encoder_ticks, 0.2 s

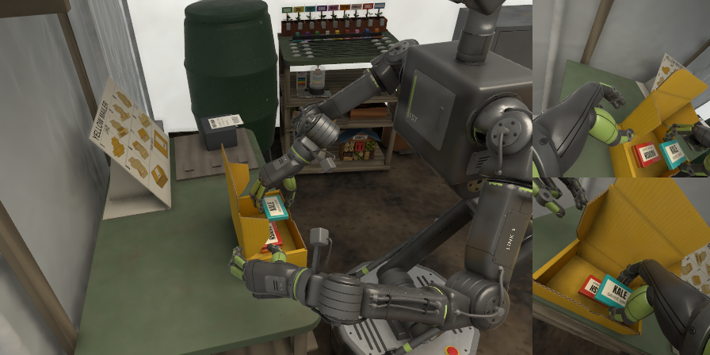R joints 54 11 -62 108 16 -103 65, 484 15 880, 10 0 -100, 100 2 10, 50, tips 15 14 124, 24 79 125, 6 79 125, -10 43 56, -22 42 50. L joints 25 29 -3 89 84 -61 25, 563 190 917, 2 -93 -37, -100 -2 0, 50, tips 15 -14 125, 24 -79 125, 7 -79 125, -10 -40 66, -21 -39 60. Torso joints 362. Base. Camera 639 728 1504, -15 -79 -59, -98 22 -3
2666,2177,1342,3282,2234,879,2784,50,15,14,124,24,79,125,6,79,125,-10,43,56,-22,42,50,2338,2383,2012,3059,3004,1352,2337,50,15,-14,125,24,-79,125,7,-79,125,-10,-40,66,-21,-39,60,362,0,0,2048

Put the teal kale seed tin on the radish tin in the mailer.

2666,2132,1349,3155,2263,936,2757,35,16,36,121,23,67,124,5,67,123,-10,44,55,-22,41,51,2337,2383,2012,3060,3003,1352,2338,50,15,-15,125,24,-79,126,7,-79,125,-10,-40,66,-21,-39,60,362,0,0,2048
